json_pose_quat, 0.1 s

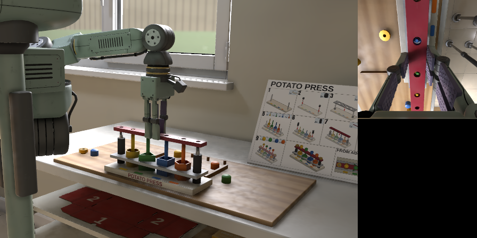R 543 -43 946, 0 -1 -100, -100 -10 0, 29. Base. Camera -202 -748 1184, 75 63 -19, 65 -76 3
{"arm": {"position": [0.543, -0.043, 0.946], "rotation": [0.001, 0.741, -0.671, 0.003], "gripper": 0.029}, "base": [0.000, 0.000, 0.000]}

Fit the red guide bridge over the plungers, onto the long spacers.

{"arm": {"position": [0.543, -0.043, 0.942], "gripper": 0.021}}
